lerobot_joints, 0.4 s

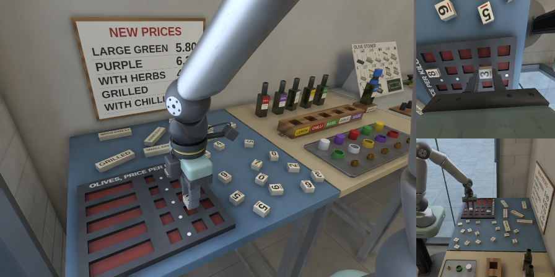R joints 0 14 21 131 -9 36 -61, 384 121 55, 0 0 -100, -100 2 0, 29. Torso joints 475. Base. Camera 53 264 413, 76 -42 -50, -47 -88 2
{"j1.pos": 0.0, "j2.pos": 13.8, "j3.pos": 21.2, "j4.pos": 131.0, "j5.pos": -8.7, "j6.pos": 36.4, "j7.pos": -61.2, "grip.pos": 26, "t1.pos": 474.8, "forward.pos": 0.0, "left.pos": 0.0, "turn_left.pos": 0.0}

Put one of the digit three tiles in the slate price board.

{"j1.pos": -0.3, "j2.pos": 14.5, "j3.pos": 21.0, "j4.pos": 131.2, "j5.pos": -9.1, "j6.pos": 35.4, "j7.pos": -60.5, "grip.pos": 17, "t1.pos": 474.8, "forward.pos": 0.0, "left.pos": 0.1, "turn_left.pos": 0.0}
